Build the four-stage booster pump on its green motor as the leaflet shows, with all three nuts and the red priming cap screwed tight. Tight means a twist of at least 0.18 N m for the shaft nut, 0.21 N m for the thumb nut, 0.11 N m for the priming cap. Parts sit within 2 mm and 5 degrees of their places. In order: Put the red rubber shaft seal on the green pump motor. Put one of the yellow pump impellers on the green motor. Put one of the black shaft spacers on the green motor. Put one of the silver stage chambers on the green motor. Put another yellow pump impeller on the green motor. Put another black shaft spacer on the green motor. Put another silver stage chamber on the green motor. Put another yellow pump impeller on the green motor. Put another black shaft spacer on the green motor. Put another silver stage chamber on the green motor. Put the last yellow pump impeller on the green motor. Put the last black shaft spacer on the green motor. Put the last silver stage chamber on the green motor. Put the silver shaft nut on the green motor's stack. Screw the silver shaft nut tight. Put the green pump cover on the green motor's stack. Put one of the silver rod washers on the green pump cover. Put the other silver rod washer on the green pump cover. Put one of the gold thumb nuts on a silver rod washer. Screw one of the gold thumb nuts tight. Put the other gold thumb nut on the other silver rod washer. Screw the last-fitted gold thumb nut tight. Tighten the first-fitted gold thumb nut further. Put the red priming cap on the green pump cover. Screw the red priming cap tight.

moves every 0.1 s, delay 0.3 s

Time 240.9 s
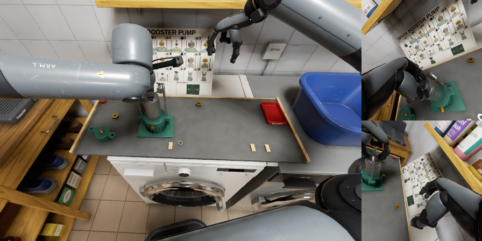C551 R534572374500600500427500568067t516505624i527588625m506589625r487541567e608551294 L473589347501600501529500404030t516477623i526430625m506429625r487460567e398531282 E488552

Lt500497500i500504500m500504500
Lt500496500i500505500m500505500
Li500505500m500505500
Lt500496500i500505500m500505500
Li500505500m500505500
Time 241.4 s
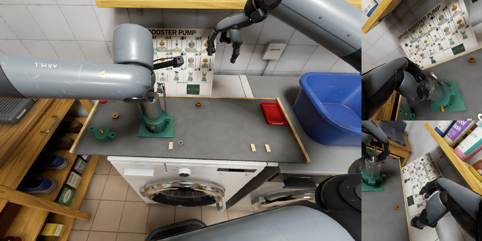C551 R534572374500600500427500568067t516505624i527588625m506589625r487541567e609551294 L473589347500600500529500404029t516476623i526430625m506430625r487460567e398531282 E488552

Lt500500501i500501500m500506500
L500500500500502500500t500502500m500506499
L500500499500509500500t501495499i500505499m500502499
L501500499500519500500t502487497i499508498m500504498r500500497
L501500499500535499500t502485496i499509498m500506497
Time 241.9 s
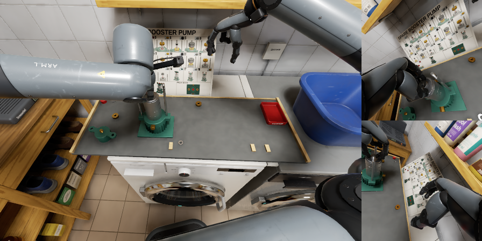C551 R534572374501600500427500568067t516505624i527588625m506589625r487541567e609551294 L473589347500600500529500404019t516473624i525436625m506437625r487460567e398531282 E488552

L501500498500548499500t501488497r500500497e476504476
L500500498500550499500t501487496i499509497m500506497r500500497
L501500499500548499500t501486496i499511497m500507497r500500497
L501500499500546499500t502484495i499512496m500508496r500500497
L500500498500544500500r500500497
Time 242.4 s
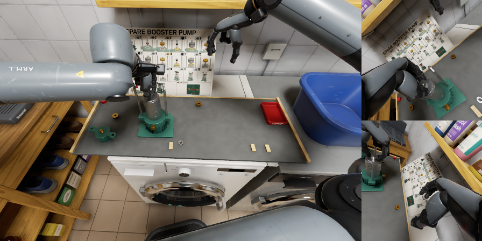C551 R534572374501600500427500568067t516505624i527588625m506589625r487541567e609551294 L473589347500600500480500402017t517471623i525436625m506439625r487460564e391533275 E488552

L500500498500535500500
L501500498500518500500r500499497
hold
hold
Li499510497m500507497r500499499
